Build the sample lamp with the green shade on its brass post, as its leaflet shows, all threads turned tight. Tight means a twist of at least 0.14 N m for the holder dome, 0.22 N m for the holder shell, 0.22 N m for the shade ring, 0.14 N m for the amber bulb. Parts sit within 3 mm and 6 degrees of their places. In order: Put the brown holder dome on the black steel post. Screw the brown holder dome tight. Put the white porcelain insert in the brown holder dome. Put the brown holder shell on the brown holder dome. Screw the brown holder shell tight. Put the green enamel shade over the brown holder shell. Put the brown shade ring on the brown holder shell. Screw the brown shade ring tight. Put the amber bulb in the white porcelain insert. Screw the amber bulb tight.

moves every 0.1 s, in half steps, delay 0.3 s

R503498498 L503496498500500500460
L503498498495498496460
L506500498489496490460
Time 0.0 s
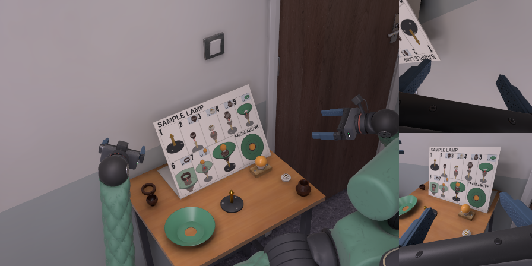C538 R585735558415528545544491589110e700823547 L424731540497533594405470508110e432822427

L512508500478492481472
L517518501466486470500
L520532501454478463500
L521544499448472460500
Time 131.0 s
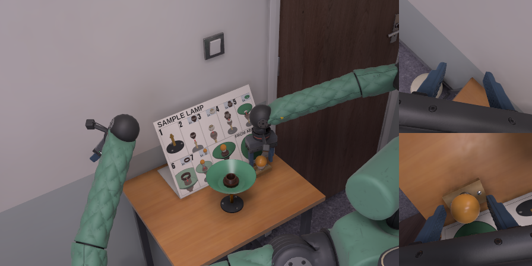C538 R540792576500600500405500469068e662698567 L403733536444571543546484587063e412759407

hold
R502498499500500500460
R502498499500500500460
R502496499500500500460
R502496499500500500460
R503496498500500500490
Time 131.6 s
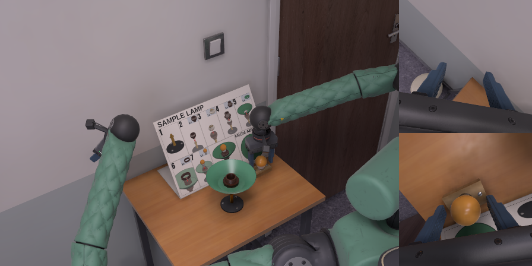C538 R541793576500600500405500469068e661699567 L403733536444571543546484587063e412759407

R503498498500500500490
R502498499500500500490
hold
hold
hold
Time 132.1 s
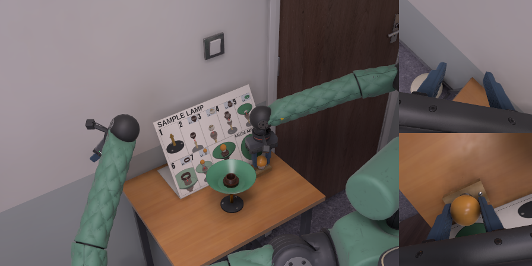C538 R541793576500600500405500469043e661699567 L403733536444571543546484587063e412759407

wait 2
R503484498
R502468496
R501444497500498500500
R499426496500496500500e495474489
R493412486500488500500e488468486
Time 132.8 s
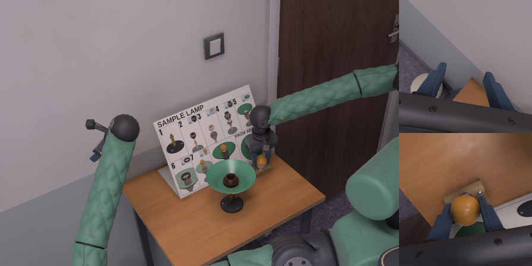C538 R541791576500600500405500469043e661699567 L403733536444571543546484587063e412759407

R483404470500478500500e481470486
R468402454500464500500e470474486
R459410441500452500500e457482490
R450416427500442500500e446486490
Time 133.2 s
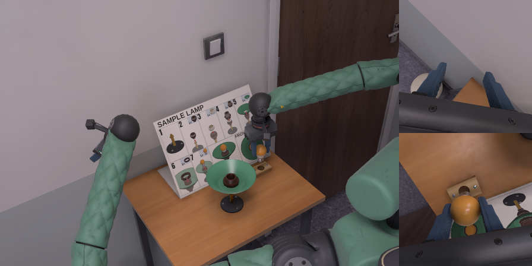C538 R539776574500600500407500462043e663692565 L403733536444571543546484587063e412759407

R443424416500434500500e437492491
R438444412500428500500e426504493
R435462408500424500500e420514495
R438484409500426500500e418524496
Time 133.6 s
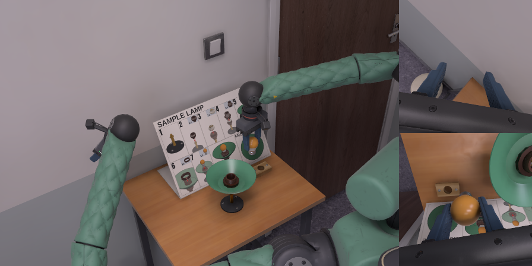C538 R529757561500600500428500431043e656686561 L403733536444571543546484587063e412759407

R443498416498432501500e420530498
R458506436498450501500
R473506458500466500500
R490504480500484500500
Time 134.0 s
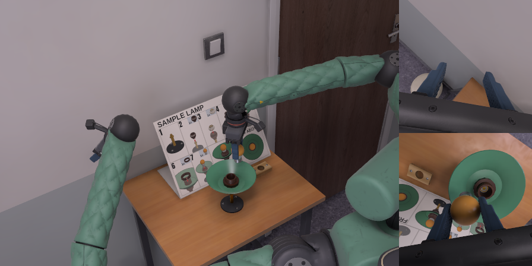C538 R515751542500600500474501403043e642686559 L403733536444571543546484587063e412759407

hold
hold
R503496498501500502500
hold
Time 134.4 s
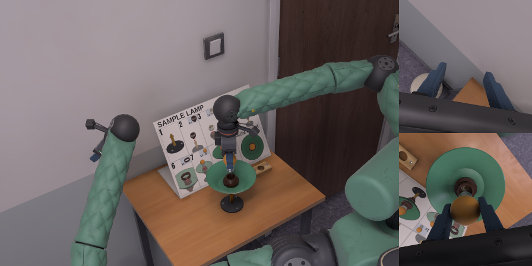C538 R510752535501600500496500400043e634690559 L403733536444571543546484587063e412759407

R502498499
R502506499
R502514499
R503522498
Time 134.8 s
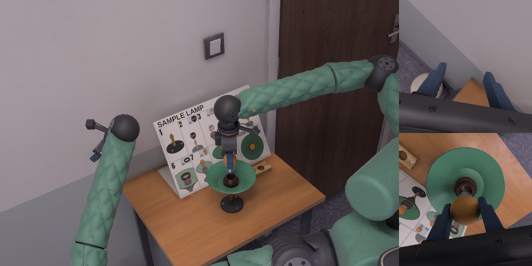C538 R510752535500600500496500400043e634690559 L403733536444571543546484587063e412759407

R503526498
R503524498
R502518496
R501510497
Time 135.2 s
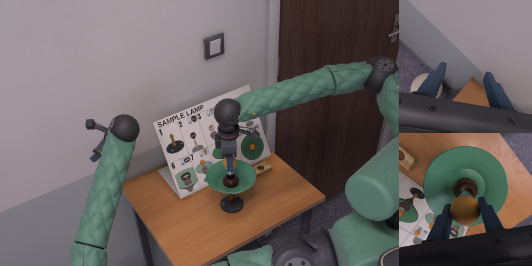C538 R510757535500600500496500400043e634691560 L403733536444571543546484587063e412759407

R502504499
hold
R503498498
hold
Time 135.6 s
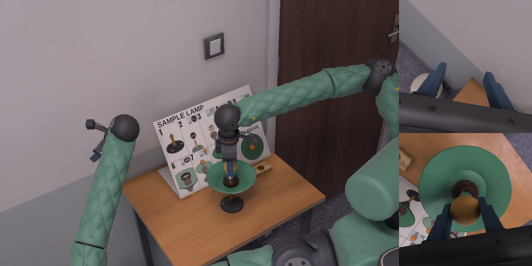C538 R510760535500600500496500400043e633694561 L403733536444571543546484587063e412759407

hold
R502502499e490504499
R502508499
R502510499
R503508498500508500500
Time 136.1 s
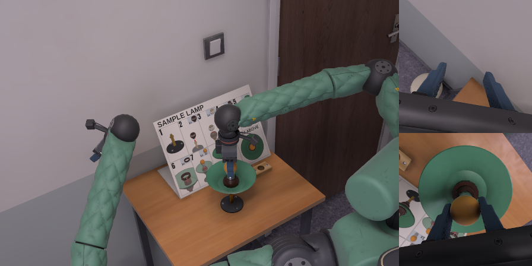C538 R510761535500600500496500400043e633694561 L403733536444571543546484587063e412759407

R503504498500546500500
R502504499500588500500e486470483
R502504499500612500500
R502504499500618500500e486454471
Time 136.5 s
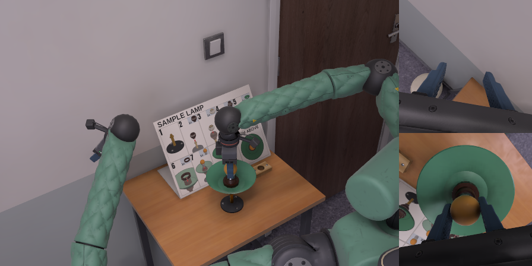C538 R510763535500600500490500401043e633694561 L403733536444571543546484587063e412759407

R502502499500622500500
R502502499500624500500e481448464
R503502498500620500500
R503502498502622499500e476444456
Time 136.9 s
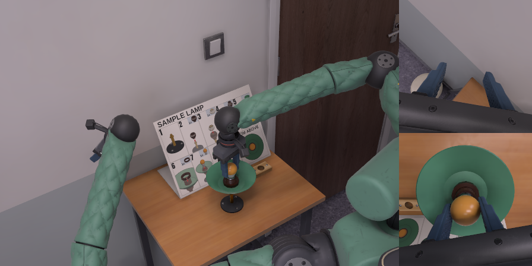C538 R510763535500600500421500439043e633684556 L403733536444571543546484587063e412759407

R503502498502620499500
R503502498502620499500e468442444
R503502498500620500500
R503502498500622500500e463444436
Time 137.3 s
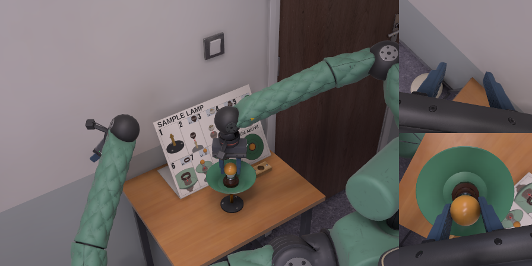C538 R510763535500600500403500523043e631672548 L403733536444571543546484587063e412759407

R503502498502620499500
R503502498501622497500e452448426
R503502498500620500500
R503502498500620500500e447458420
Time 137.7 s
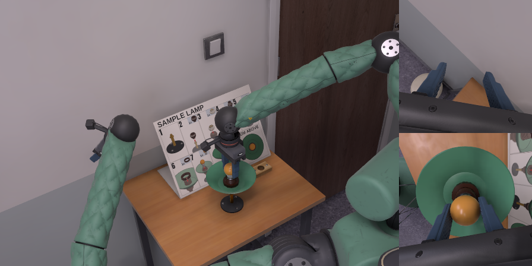C538 R510763535500600499455500589043e627658535 L403733536444571543546484587063e412759407

R503502498502614499500e457476445
R503502498502604499500e469494470
R503502498500598500500e478506493
R503502498502594499500e482512502
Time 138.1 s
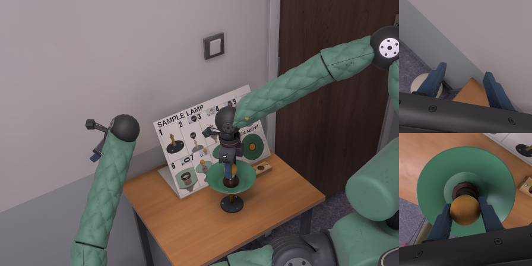C538 R510763535500600499540501592043e621646519 L403733536444571543546484587063e412759407

R502500499501596497500e483512507
R502500499500596500500e482510505
R503500498500596500500e482510505
R502500499500598500500e485514510
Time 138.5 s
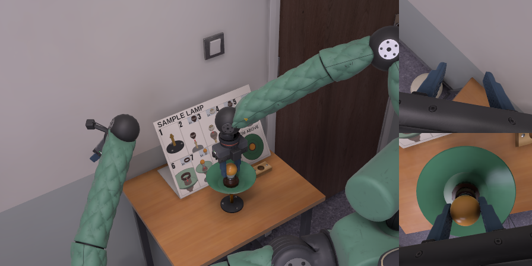C538 R510763535499600500590501543043e619644515 L403733536444571543546484587063e412759408

R502500499500598500500e487518513
R502500499500596500500e483512504
R502500499500596500500e481510500
R501500497500598500500e483512507
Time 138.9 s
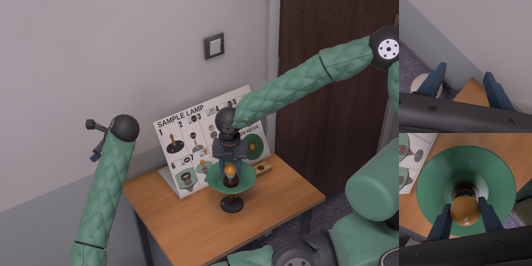C538 R510763535499600500596501474043e619644515 L403733535444571543546484587063e412759407

R502500499500596500500e487514513
R502500499500596500500e484512508
R502500499500594500500e483512504
R502500499500560500500
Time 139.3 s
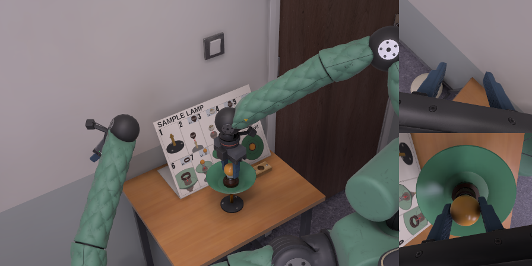C538 R510764535500600501557501418043e618644514 L403733535444571543546484587063e412759407

R502500499500524500500e487512509
hold
hold
R502500499500500500510
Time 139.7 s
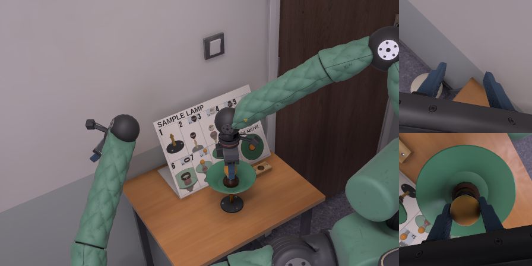C538 R510764535500600501507501400043e618644514 L403733536444571543546484587063e412759407

hold
hold
hold
R502496496500494500500
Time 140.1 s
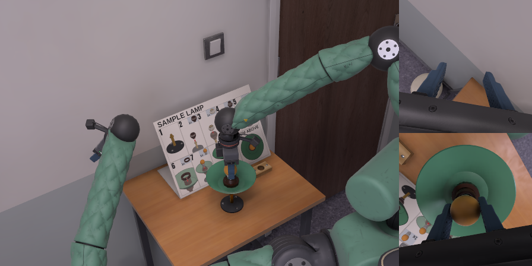C538 R510764535500600501506501400048e618644514 L403733536444571543546484587063e412759407

R502494496498458501500
R503496498498418501500 L503496498
R504498499500396500500
R504496499500390500500
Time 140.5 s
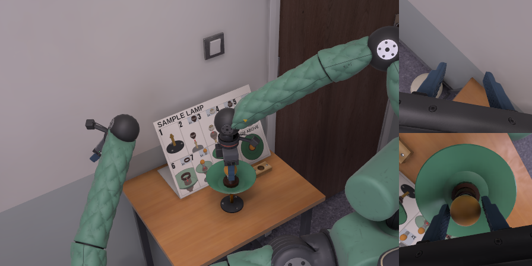C538 R510764534500600500511500401053e618644515 L403733536444571543546484587063e412759407

R502496496500388500500
R501496497500388500500
R501496497500390500500
R503496498501390502500
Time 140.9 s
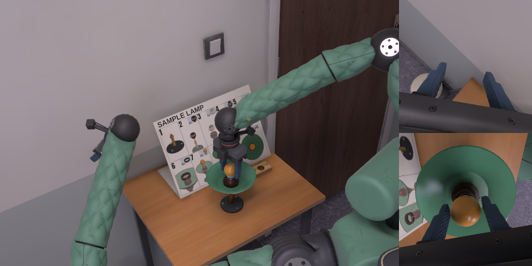C538 R510764535500600499577500436053e625653529 L403733536444571543546485587063e412758407

R504498499501390502500
R503498498500390500500
R502498499500390500500e495568544
R501498497500388500500
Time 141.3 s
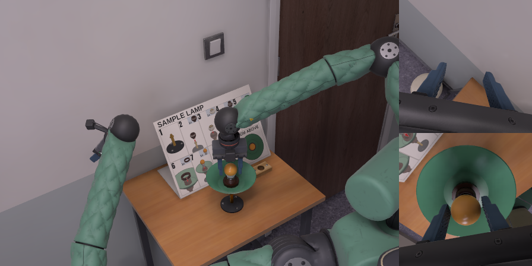C538 R510764534500600500599500513053e630666543 L403733536444571543546484587063e412759407

R501496497500386500500
R503496498500390500500
R503498498500390500500e493560529
R503498498500390500500
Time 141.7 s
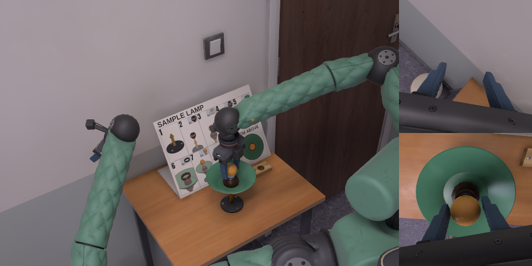C538 R510764534500600500558500581053e632679553 L403733536444571543546484587063e412759407

R502498499500390500500
R502498499500392500500e488556522
R502498499500390500500
R503496498500388500500
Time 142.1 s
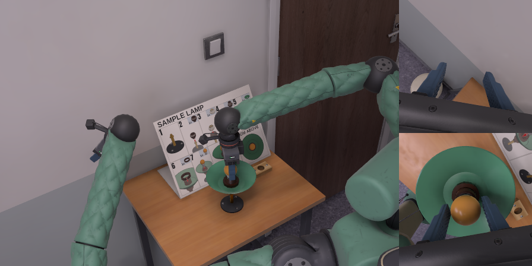C538 R510763535500600500480500598053e633691559 L403733536444571543546484587063e412759407

R503498498500390500500e488550515
R502498499500394500500
R501496497500430500500
R502498496500474500500
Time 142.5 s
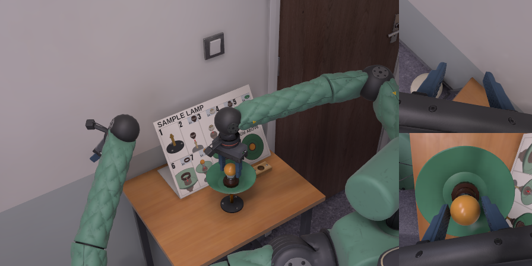C538 R510763535500600500415500552053e633701564 L403733536444571543546484587063e412759407

hold
hold
R502496499500500500460
R502496499500500500460
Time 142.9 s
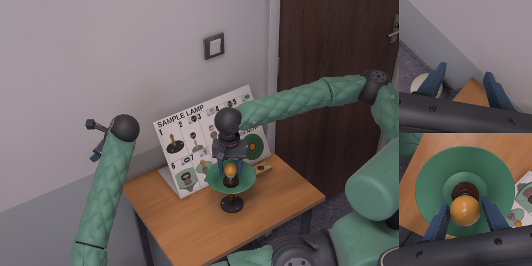C538 R510764535500600500401500513053e633707566 L403733536444571543546484587063e412759407

R502496499500500500460
hold
R502498499500500500490
R502498499500500500490
R502498499500506500490
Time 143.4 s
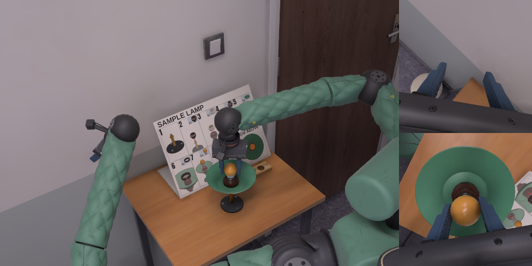C538 R510764535500600500401500514044e633706565 L403733536444571543546484587063e412759407

R502498499500542500500
R502498499500586500500e492472488
R502498499500610500500
R502498499500616500500
R503498498502614499500
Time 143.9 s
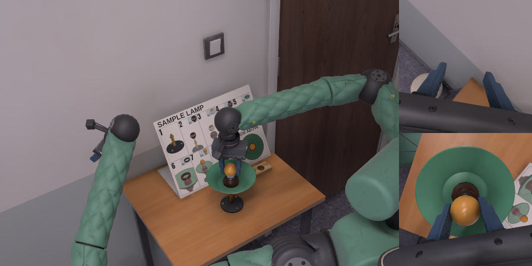C538 R510764535500600500406500533044e633706565 L403733536444571543546484587063e412759407

R503498498502616499500e487454477
R502498499500616500500
R502498499500616500500
R503498498500616500500e484452472
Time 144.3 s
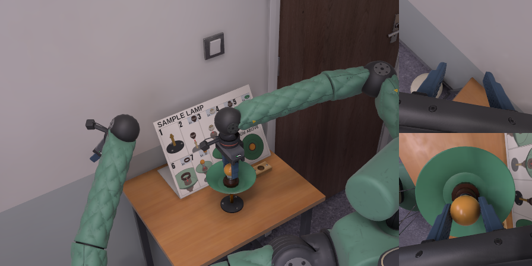C538 R510764535500600500462500593044e633696562 L403733536444571543546484587063e412759407

R502498499500620500500
R502498499500618500500
R502498499500622500500
R502498499502620499500e477444453
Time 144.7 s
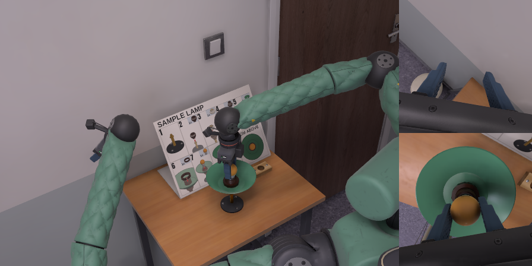C538 R510764535500600499546500589044e633684556 L403733536444571543546484587063e412759407

R502498499502622499500
R502498499502620499500
R502498499500622500500
R503498498500622500500
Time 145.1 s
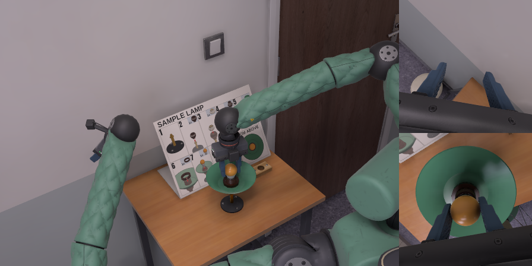C538 R510764535500600499598500521044e631672548 L403733536444571543546484587063e412759407

R503498498502618499500e457444430
R503498498502618499500
R503498498500618500500
R502498499500592500500
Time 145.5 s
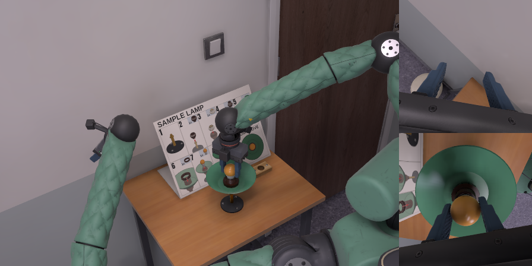C538 R510764535499600499577500436044e627658535 L403733536444571543546484587063e412759407

R502498499500546500500
R502498499500512500500
hold
hold
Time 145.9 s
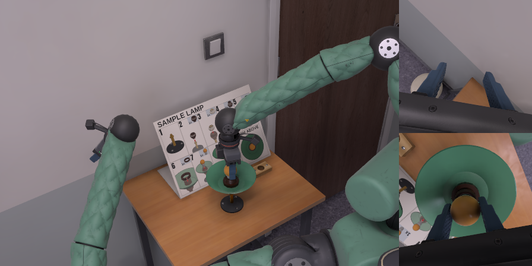C538 R510764535500600500514500401044e620646519 L403733535444571543546484587063e412759407

R502498499500498500510
hold
hold
hold
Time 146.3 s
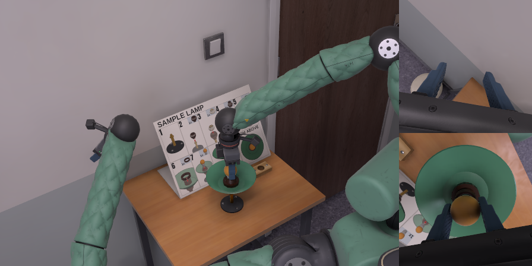C538 R510764535500600500512500401044e620646518 L403733536444571543546485587063e412759407

R503496498500476500500
R502496496500432500500
R503498498500400500500
R503498501500390500500
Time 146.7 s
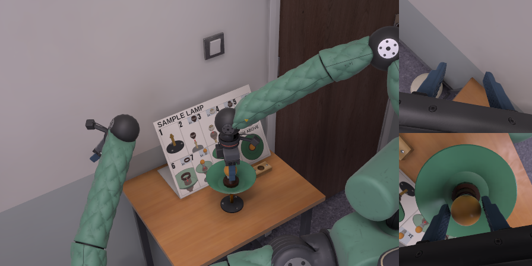C538 R510764535500600500514500401054e620646518 L403733536444571543546484587063e412759407

R502498499500390500500
R502496496500388500500
R502496496500388500500
R503496498500390500500
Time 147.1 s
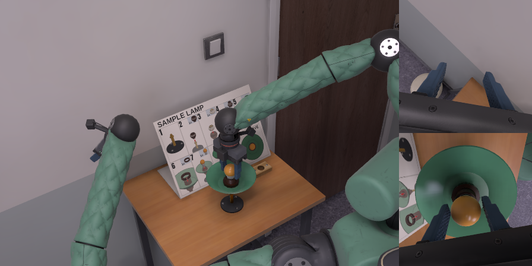C538 R510764535500600500575500434054e625654531 L403733536444571543546485587063e412758407

R503498498500390500500
R502498499500388500500
R502498499500390500500e499566542
R503498498500388500500
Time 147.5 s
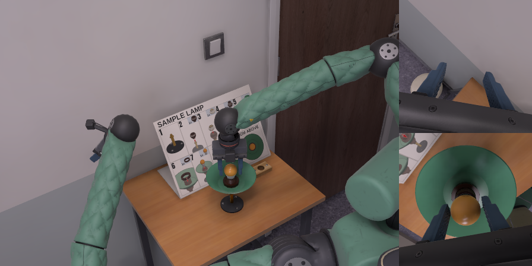C538 R510764535500600500599500512054e630667544 L403733536444571543546484587063e412759407

R502498496500390500500
R501496497498388501500
R502496499498390501500e493558529
R503498501501392502500
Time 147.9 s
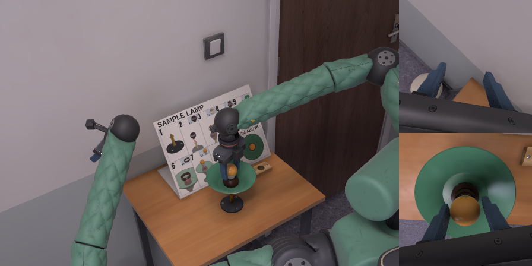C538 R510764535501600500559500581054e632680553 L403733536444571543546484587063e412759407

R503498498501388502500
R502498496500388500500
R502498499500390500500
R502498499500390500500e485548514
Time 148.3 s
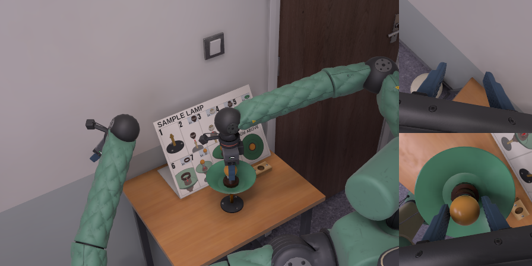C538 R510764535500600500481500598054e633691560 L403733536444571543546484587063e412759407

R503496498500390500500
R502496496500388500500
R502498496500414500500
R502498499500454500500
